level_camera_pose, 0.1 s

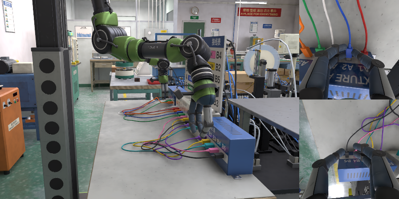R 149 250 710, -1 100 9, -24 -9 97, 19, tips 0 -19 145, 12 18 147, -12 17 147. L 94 326 1535, 8 99 -7, -7 8 99, 9, tips 0 13 144, 12 -13 146, -12 -13 146. Base. Camera 383, 0 22 98, 100 0 0
R537562427499600509476491597019t500500500i500500500m500500500 L524582634508599493493508599009t500500500i500500500m500500500 B500500500

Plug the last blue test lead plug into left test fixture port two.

L526581634509599493494508599000t500474486i500524488m500523489
